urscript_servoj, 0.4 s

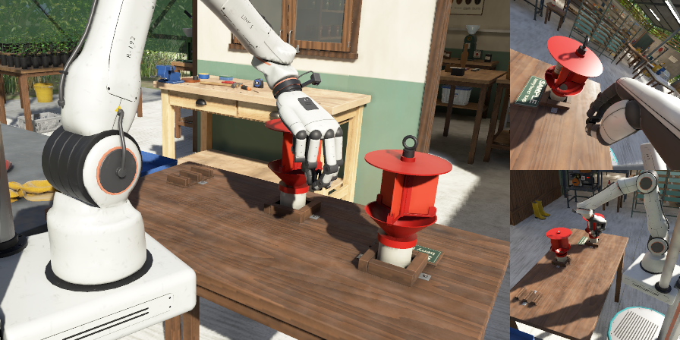R joints -15 13 111 -66 89 101, 540 -27 1053, 1 -6 -100, -9 -99 5, 13, tips 22 48 176, 34 82 178, 8 81 178, -14 58 81, -31 58 74. Torso joints 577. Base. Camera -193 -709 1392, 60 74 -31, 78 -62 4
servoj([-0.2545, 0.2305, 1.9311, -1.1445, 1.5591, 1.7584])
rq_move(231)
set_thumb([0.022, 0.048, 0.176])
set_index([0.034, 0.082, 0.178])
set_middle([0.008, 0.081, 0.178])
set_ring([-0.014, 0.058, 0.081])
set_little([-0.031, 0.058, 0.074])
set_torso([0.577])
set_base([0.000, 0.000, 0.0000])

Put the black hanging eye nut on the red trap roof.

servoj([-0.3257, 0.0562, 1.8866, -1.2176, 1.7206, 1.4763])
rq_move(254)
set_thumb([0.023, 0.072, 0.168])
set_index([0.032, 0.070, 0.173])
set_middle([0.008, 0.070, 0.173])
set_ring([-0.015, 0.062, 0.079])
set_little([-0.030, 0.059, 0.072])
set_base([0.000, 0.000, 0.0001])
